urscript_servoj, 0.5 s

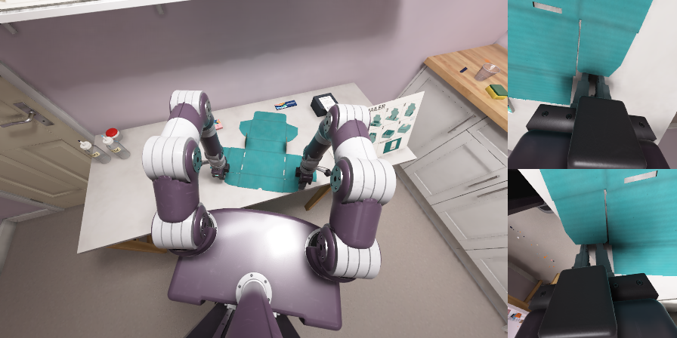R joints -3 50 32 88 -3 21 -85, 382 -175 20, -20 -3 -98, 98 1 -20, 16. L joints 7 44 40 94 -7 2 -89, 378 226 12, 0 1 -100, -100 0 0, 16. Torso joints 807. Base. Camera 7 8 844, 46 7 -88, 14 -99 0
servoj([-0.0572, 0.8698, 0.5598, 1.5396, -0.0489, 0.3698, -1.4766]) # right
rq_move(211) # right
servoj([0.1153, 0.7717, 0.6990, 1.6335, -0.1240, 0.0308, -1.5575]) # left
rq_move(211) # left
set_torso([0.807])
set_base([0.000, 0.000, 0.0000])

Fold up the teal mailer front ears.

servoj([-0.1239, 0.7167, 0.5779, 1.6573, 0.0602, 0.3202, -1.5381]) # right
servoj([0.0987, 0.7986, 0.6598, 1.6590, -0.0732, 0.0210, -1.5960]) # left
